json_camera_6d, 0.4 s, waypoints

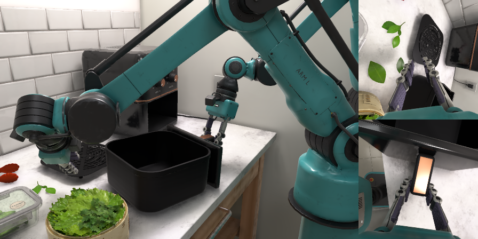R 89 93 903, -29 95 7, -64 -25 73, 32. L -271 109 753, -7 44 89, -6 -90 44, 26. Camera 429, 1 -95 -32
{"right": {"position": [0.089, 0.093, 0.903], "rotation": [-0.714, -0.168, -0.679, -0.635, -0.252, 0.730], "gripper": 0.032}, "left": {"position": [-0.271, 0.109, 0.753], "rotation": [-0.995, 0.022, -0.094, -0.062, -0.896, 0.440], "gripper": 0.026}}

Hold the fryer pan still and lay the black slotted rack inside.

{"right": {"position": [0.087, 0.092, 0.901], "rotation": [-0.722, -0.140, -0.677, -0.635, -0.253, 0.730], "gripper": 0.022}, "left": {"position": [-0.271, 0.135, 0.779], "rotation": [-0.996, 0.021, -0.086, -0.057, -0.896, 0.440], "gripper": 0.026}}
